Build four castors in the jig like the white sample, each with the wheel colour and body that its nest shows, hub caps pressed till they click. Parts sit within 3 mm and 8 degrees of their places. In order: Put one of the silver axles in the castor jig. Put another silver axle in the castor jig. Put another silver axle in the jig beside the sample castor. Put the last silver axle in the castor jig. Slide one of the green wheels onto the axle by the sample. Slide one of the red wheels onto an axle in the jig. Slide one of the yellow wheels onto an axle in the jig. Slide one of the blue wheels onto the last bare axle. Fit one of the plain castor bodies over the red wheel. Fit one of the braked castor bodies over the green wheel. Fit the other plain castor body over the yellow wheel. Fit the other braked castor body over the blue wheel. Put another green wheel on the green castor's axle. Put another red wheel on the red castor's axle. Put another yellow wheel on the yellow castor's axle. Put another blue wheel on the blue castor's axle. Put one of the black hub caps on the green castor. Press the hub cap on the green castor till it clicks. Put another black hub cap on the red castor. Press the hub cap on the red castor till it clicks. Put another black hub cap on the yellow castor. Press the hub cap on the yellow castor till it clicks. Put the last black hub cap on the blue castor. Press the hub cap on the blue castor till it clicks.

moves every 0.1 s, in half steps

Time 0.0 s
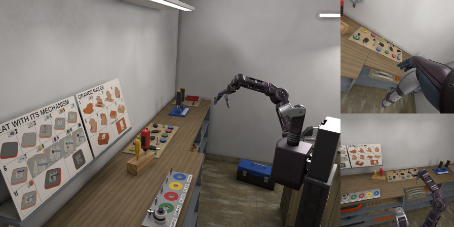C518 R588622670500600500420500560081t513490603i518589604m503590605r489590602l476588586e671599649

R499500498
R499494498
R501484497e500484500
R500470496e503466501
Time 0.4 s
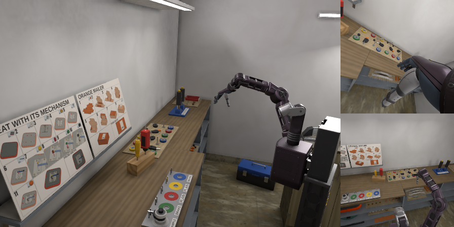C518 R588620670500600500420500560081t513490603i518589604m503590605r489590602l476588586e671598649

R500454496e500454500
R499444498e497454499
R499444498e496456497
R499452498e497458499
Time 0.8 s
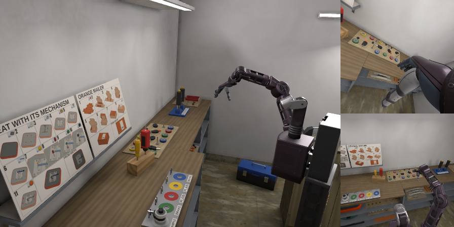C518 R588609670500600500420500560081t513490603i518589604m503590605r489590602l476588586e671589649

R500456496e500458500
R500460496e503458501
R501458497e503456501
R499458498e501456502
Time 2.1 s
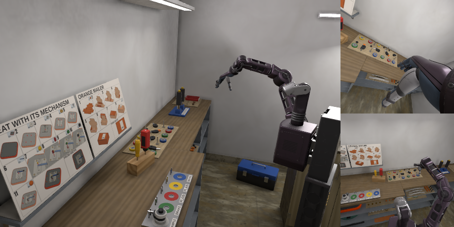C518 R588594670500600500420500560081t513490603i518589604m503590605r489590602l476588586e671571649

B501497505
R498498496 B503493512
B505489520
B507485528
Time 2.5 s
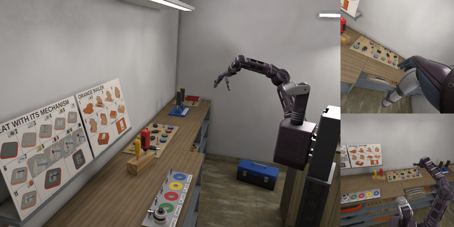C518 R585594669500600500418500557081t513490603i518589604m503590605r489590602l476588586e669571652

B509481536
B511477543
B513474550
B515470556
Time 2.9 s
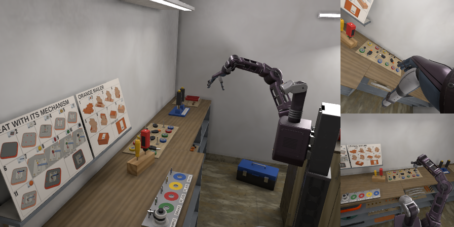C518 R574594667500600500411500545081t513490603i518589604m503590605r489590602l476588586e660571660

B516468561
B517465567
B519462572
B521460576
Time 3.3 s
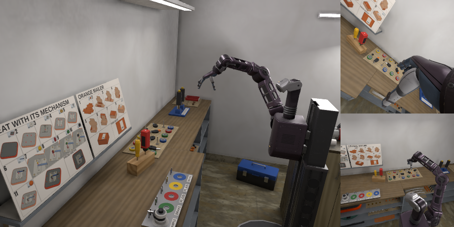C518 R560594662500600500404500529081t513490603i518589604m503590605r489590602l476588586e645571671

B522459579
B522458581
B523456584
B523456585
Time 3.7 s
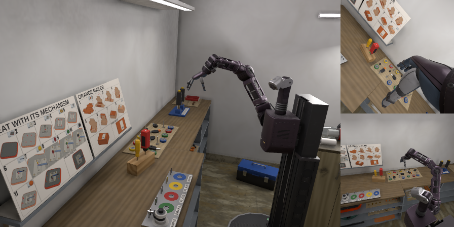C518 R541594649500600500400500502081t513490603i518589604m503590605r489590602l476588586e623570680

B523456585
B523456585
B523456584
B522457581
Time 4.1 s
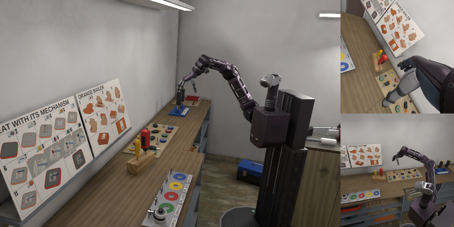C518 R527594634500600500403500477081t513490603i518589604m503590605r489590602l476588586e599570684

B522458580
B521461576
B520463572
B518464568
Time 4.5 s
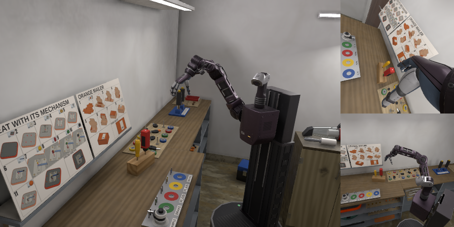C518 R519594619500600500409500459081t513490603i518589604m503590605r489590602l476588586e577570682

B516467563
B514470556
B513474549
B511477543
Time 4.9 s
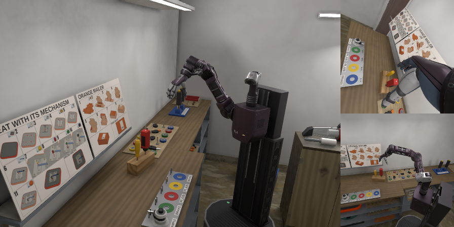C518 R514594606500600500417500444081t513490603i518589604m503590605r489590602l476588586e560570677

B509481537
B507485529
B506488522
R504498500 B504492514
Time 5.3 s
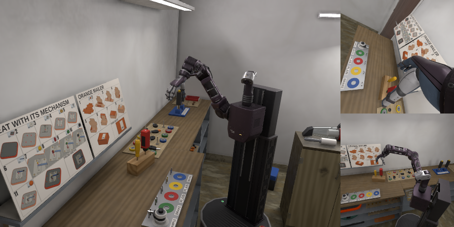C518 R513594597500600500423500436081t513490603i518589604m503590605r489590602l476588586e552570674

B501497506
hold
hold
hold
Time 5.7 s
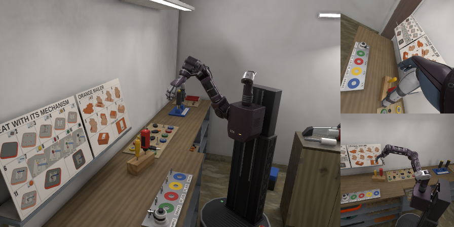C518 R513594597500600500424500435081t513490603i518589604m503590605r489590602l476588586e551570673

hold
hold
R504502496499500498500
R511510490496500491500
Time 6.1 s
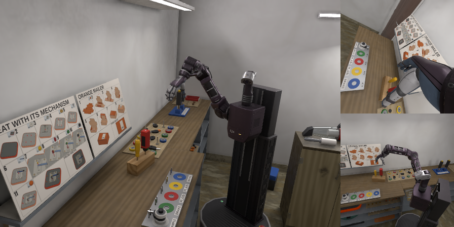C518 R513594597501600499424501435081t513490603i518589604m503590605r489590602l476588586e551571673

R514524482490502480500
R519538475484504468500
R526548467478506455500
R535552463473508442500
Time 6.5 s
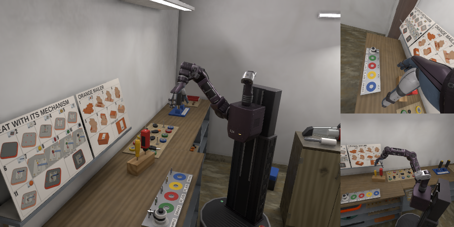C518 R518602591527595487423513437081t513490603i518589604m503590605r489590602l476588586e546574674

R541552462471514427500
R547550464469520415500e435564517
R546540466470526403500e433576522
R539528476474532388500e433586527
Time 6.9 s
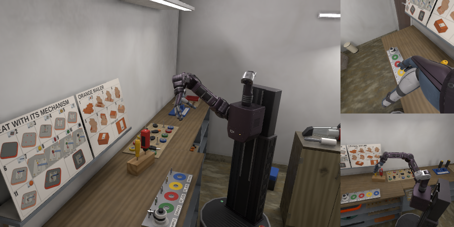C518 R528610583568565465430541442081t513490603i518589604m503590605r489590602l476588586e534587677

R527512487478536375500e439592535
R508500498485540365500e443600544
R486494512491542355500e451608553
R458494528498542347500e462612563
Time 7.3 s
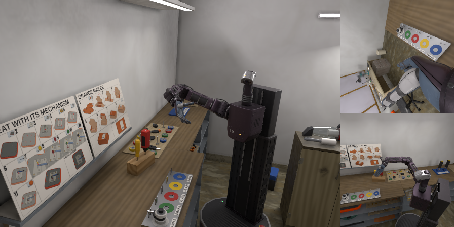C518 R528608582573474436486585449081t513490603i518589604m503590605r489590602l476588586e522606685

R431502545505542339500e476612574
R409514560509538333500e492604582
R399530576511532332500e507596590
R396550592512528329500e520588599
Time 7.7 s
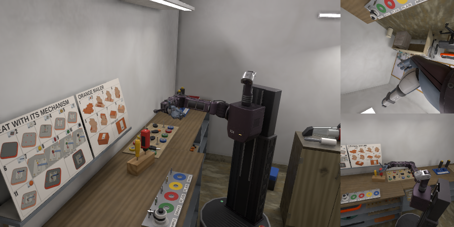C518 R506611595491437423566555448081t513490603i518589604m503590605r489590602l476588586e520628701

R402568604510524330500e538570604
R416580611509522333500e549548603
R438586613506520336500e558530599
R460588613503520343500e563506596
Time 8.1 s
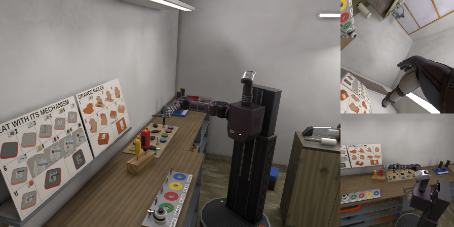C518 R488630619432496427570466437081t513490603i518589604m503590605r489590602l476588586e529639722

R482588609502522350500
R499586607502526360500
R508586612507534369500
R515580615512542385500e573418558
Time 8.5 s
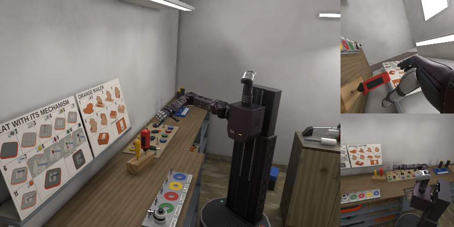C518 R487648639443555440509431428081t513490603i518589604m503590605r489590602l476588586e543633739

R517570616518548402500e568398538
R519558611525550419500e562390521
R520544604526548436500e554398505
R521532597526546449500e547402492
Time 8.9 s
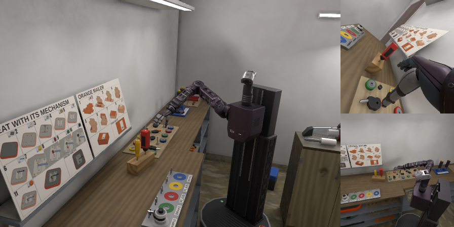C518 R492662667474592469442460430081t513490603i518589604m503590605r489590602l476588586e556612745

R521520583526542458500e538412481
R522512572525540465500e531418473
R522506558522536471500e525428470
R519500548520530477500e520438468
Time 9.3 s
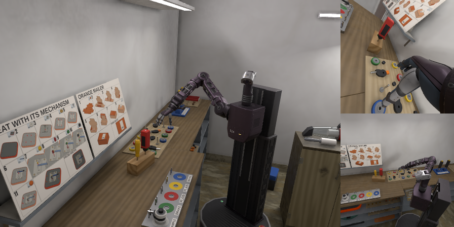C518 R497664682491599490417487445081t513490603i518589604m503590605r489590602l476588586e563595740

R517498539516526483500e514450471
R514498529513520487500e510462475
R512498519511514490500
R507498510506508495500
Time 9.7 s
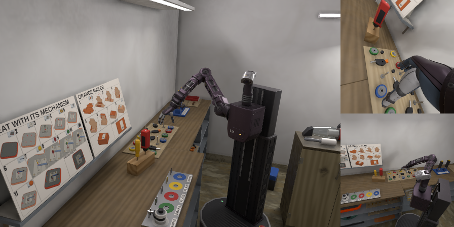C518 R500664688500600499410499456081t513490603i518589604m503590605r489590602l476588586e566586735

R504498503504504498500
hold
R501500497500500500500
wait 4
R502500495
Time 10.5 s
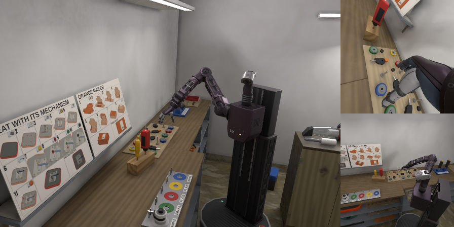C518 R500664689500600500410500457081t513490603i518589604m503590605r489590602l476588586e566585734

hold
hold
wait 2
Ri499500500m500492500r500497501
Ri497500500m500471494r500480500l501490505
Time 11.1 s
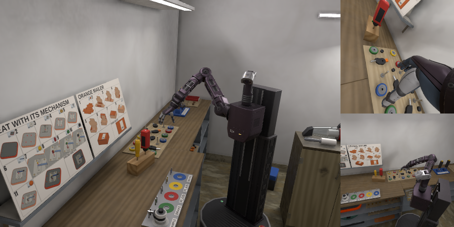C518 R500664688500600500410500457081t513490603i518589604m503588605r489590602l476588586e566585734

Ri496500500m501453476r501451484l504464503
Ri496500500m502457464r502449462l506447484
Rm502475467r502465456l505456462
Rm501492481r501489470
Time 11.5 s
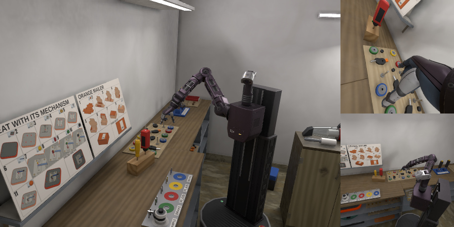C518 R500664688500600500410500457061t513490603i513588604m505538573r491535570l482535573e566585734

Rm500498492r501499489
Rm500499495r500500498l500501492
R500500504t500507501i500494500m500500496r500501496
R497506521t500510498i500488494
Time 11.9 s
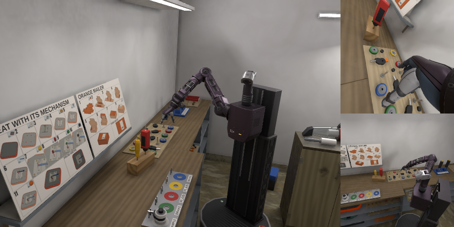C518 R500664689500600500410500457060t513490603i513588604m505536564r492533559l482532552e566585734

R492512542t500512494i500487492
R486516563t500513488i500488487
R484520580500502500500t500512488i500490491
R483526591500504500500t501512492i501490495
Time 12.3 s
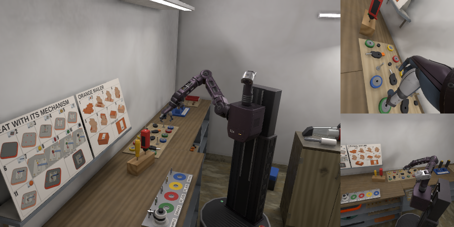C518 R497667701500600499409500457033t513507594i513569593m505537562r492534555l482533550e569592741

R481526597503504501500t501511496i501490498
R480526599503504501500t501510499i501492500
R480526599t501509500
R480528599502504499500t500504500i500499500
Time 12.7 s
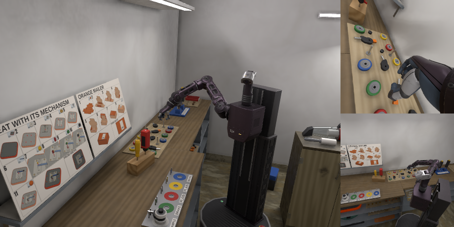C518 R493673722500600499408500460015t514520591i514559592m505537562r492534555l482533550e573604750

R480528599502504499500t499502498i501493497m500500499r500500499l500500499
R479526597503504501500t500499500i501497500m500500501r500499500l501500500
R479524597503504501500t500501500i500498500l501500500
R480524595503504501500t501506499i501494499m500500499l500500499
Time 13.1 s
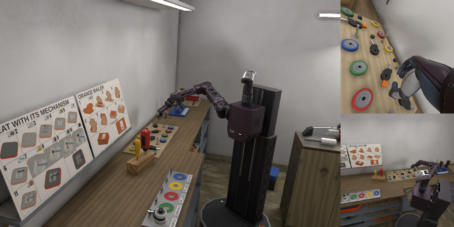C518 R488679743500600500407500463012t514521590i515555591m505536563r492533555l483533550e573616754

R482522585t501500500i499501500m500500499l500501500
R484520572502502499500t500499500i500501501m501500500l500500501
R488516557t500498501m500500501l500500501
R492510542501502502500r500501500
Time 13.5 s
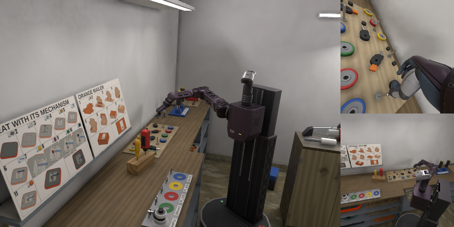C518 R485683759500600500407500464011t514522590i515555592m506536562r492533555l482533550e569625754

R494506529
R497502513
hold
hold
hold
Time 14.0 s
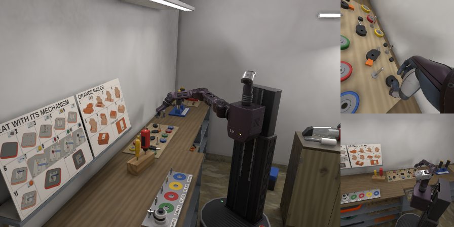C518 R484684763499600500407499464010t514523591i515555592m505536562r492534555l482533550e567627754

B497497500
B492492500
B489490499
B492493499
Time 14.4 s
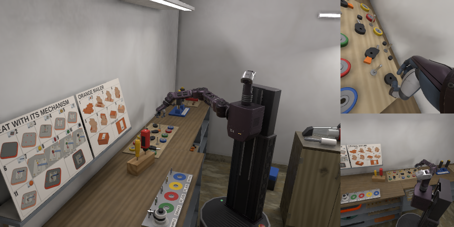C518 R484684765499600500407500464010t514523591i515555592m505536562r492534555l482533550e568627757

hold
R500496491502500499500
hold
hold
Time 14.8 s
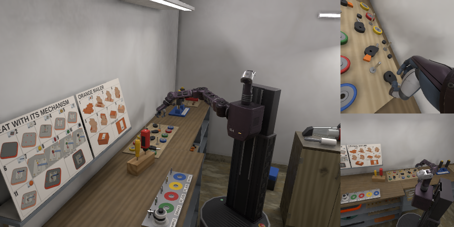C518 R485684767500600500407500464010t514523591i515555592m505536562r492534555l482533550e568627758

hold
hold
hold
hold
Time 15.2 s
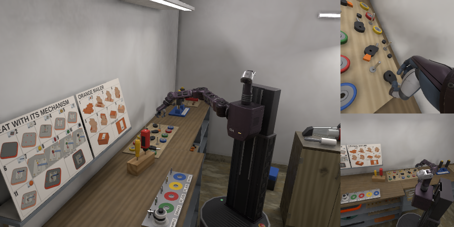C518 R485684768500600500407500465010t514523591i515555592m505536562r492534555l482533550e568627758

hold
hold
R488498484
R473494469
R457492454500504500500
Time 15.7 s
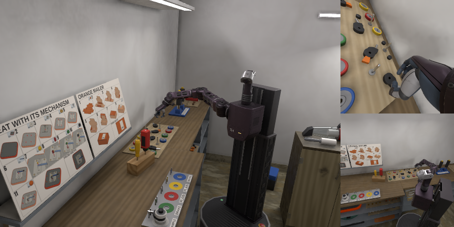C518 R482684765500600500407500465010t514523591i515555592m505536562r492534555l482533550e566627758

R446492444500508500500
R439492434500512500500
R432490426500516500500
R429488424500520500500
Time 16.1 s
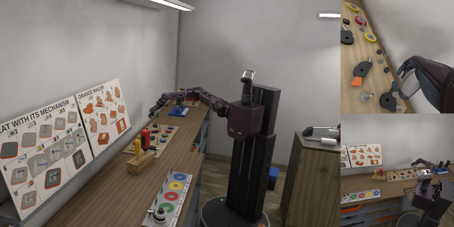C518 R470682753500600500404500472010t514523591i515555592m505536562r492534555l482533550e557626753

R430488425501520502500
R434490430501518502500
R442494437500516500500
R451500446500514500500
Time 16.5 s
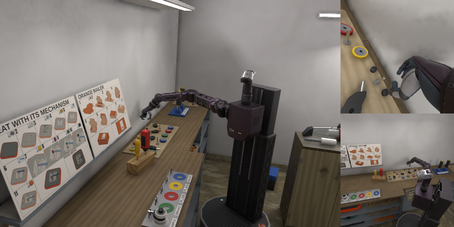C518 R458680740500600500401500483010t514523591i515555592m505536562r492534555l482533550e545630746

R461508457501510502500
R475516472501506502500
R488520486
R493518495i499504500
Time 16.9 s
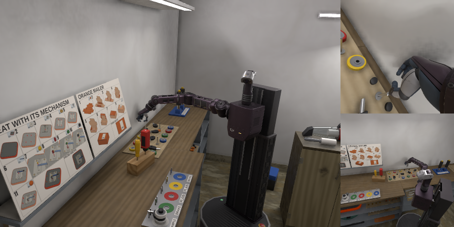C518 R451683732500600500400500490009t514523591i515553591m505536562r492534555l482533550e540635741

hold
Ri499506500
hold
Ri499507501
Ri498508501
Ri498509501
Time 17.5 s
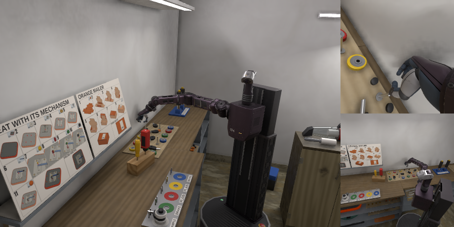C518 R451684732498600500401499490009t514523591i515552591m505536562r492534555l482533550e540635741

Ri498509501
Ri498509501
Ri498510501
hold
Ri498510501
R492502502
R493494512i498510501
R493488526499504494500
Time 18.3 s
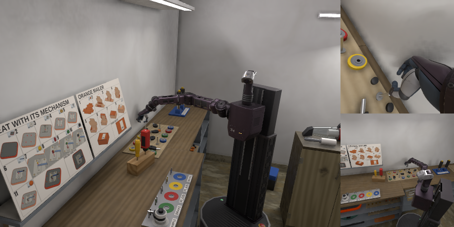C518 R451684732499600501401499489010t514523591i515554592m505536562r492534555l482533550e540635741

R493486539497510495500i498511500
R494488547498518496500
R493502544498518496500i496513500
R489514532498516496500i495513500
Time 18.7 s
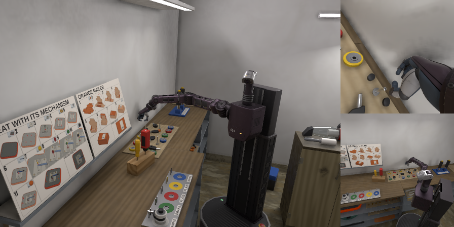C518 R452682737500600501400500493009t514523591i517553591m505536562r492534555l482533550e540634741

R487516524i494514500
Ri493514500
hold
Ri492514500
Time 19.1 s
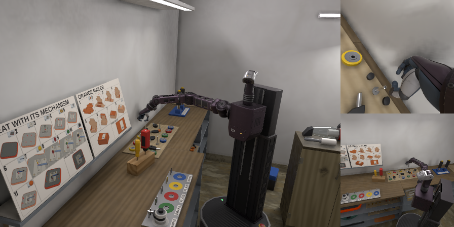C518 R452683737499600501400499494010t514523591i517554591m505536562r492534555l482533550e541634741

hold
Ri491514499
R485510523
Ri491514499
hold
Ri491515499
hold
Ri491515498
R486508525
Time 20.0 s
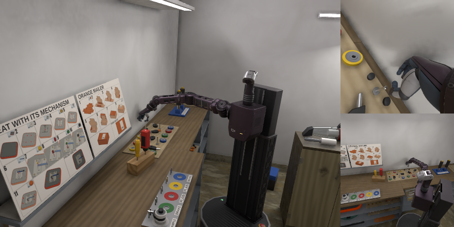C518 R452683736498600501400498494010t514523591i515554591m505536562r492534555l482533550e541634742

R494506523496512493500i490515498
R504502518
R512496512
R516492505
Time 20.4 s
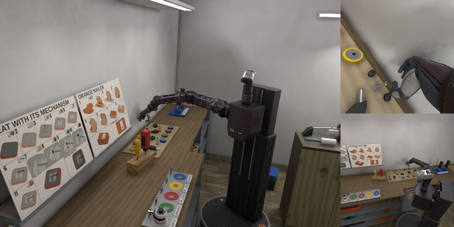C518 R455684738500600501400500497015t514523591i513564592m505536562r492534555l482533550e544632744

R513492500
R508494498i493501499
Ri494496500
Ri495493500
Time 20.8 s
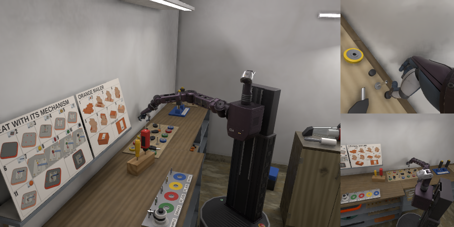C518 R456683738501600500400501499017t514522591i513568592m505536562r492534555l482533550e545631745

Ri500490500
Ri501490499
Rt500501499i501492499
R504498498
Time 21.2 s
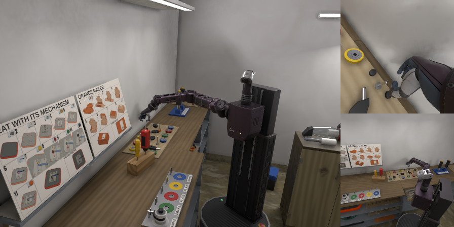C518 R456683738502600500400502499012t514523591i514558592m505536562r492534555l482533550e545631745

hold
Ri500499500
Rt500499501
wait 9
R502500495
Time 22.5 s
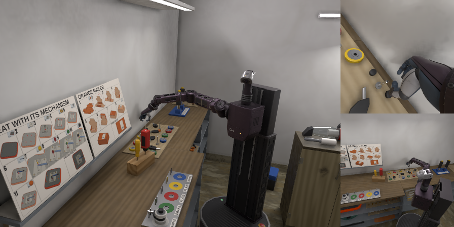C518 R456683738502600500400502499011t514523591i514556592m505536562r492534555l482533550e545630745

R505502491501500502500
R506504490
R507508492499500503500
R504518494
